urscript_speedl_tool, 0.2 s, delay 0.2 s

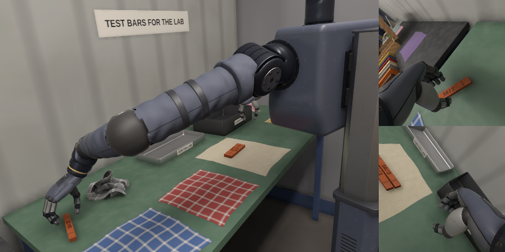R 274 428 1362, 0 100 0, -98 0 21, 36, tips 15 21 124, 21 72 126, 4 72 126, -12 73 122, -28 75 109. L -421 478 707, 0 100 0, 86 0 51, 40, tips 15 -19 125, 21 -75 125, 4 -74 126, -13 -75 122, -27 -77 109. Base. Camera 530, -3 31 95, 100 9 0

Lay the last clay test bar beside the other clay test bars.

speedl(in_tool([0.000, 0.000, 0.000, 0.00, 0.00, 0.00]), a=5) # right
rq_move(159) # right
set_thumb([0.000, 0.000, 0.000]) # right
set_index([0.000, 0.000, 0.000]) # right
set_middle([0.000, 0.000, 0.000]) # right
set_ring([0.000, 0.000, 0.000]) # right
set_little([0.000, 0.000, 0.000]) # right
speedl(in_tool([-0.009, -0.004, 0.026, 0.00, 0.00, 0.00]), a=5) # left
rq_move(149) # left
set_thumb([0.000, 0.000, 0.000]) # left
set_index([0.000, 0.000, 0.000]) # left
set_middle([0.000, 0.000, 0.000]) # left
set_ring([0.000, 0.000, 0.000]) # left
set_little([0.000, 0.000, 0.000]) # left
set_base([0.000, 0.000, 0.00])
